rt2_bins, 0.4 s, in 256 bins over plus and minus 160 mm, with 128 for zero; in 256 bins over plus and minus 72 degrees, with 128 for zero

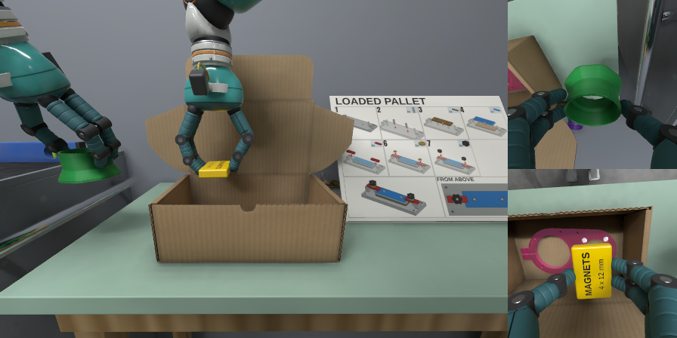R 526 63 996, -1 0 -100, 0 100 0, 39, tips 0 -27 145, 12 28 146, -12 28 146. L 505 265 1017, 42 -11 -90, 24 97 -1, 61, tips 0 40 145, 12 -39 146, -12 -37 147. Base. Head 0 14. Camera 201 0 1070, 97 0 -25, 0 -100 0

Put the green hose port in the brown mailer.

0 131 127 81 128 129 129 206 128 128 128 128 128 128 128 128 128 128 128 128 128 128 128 161 128 128 128 128 128 128 128 128 128 128 128 128 128 128
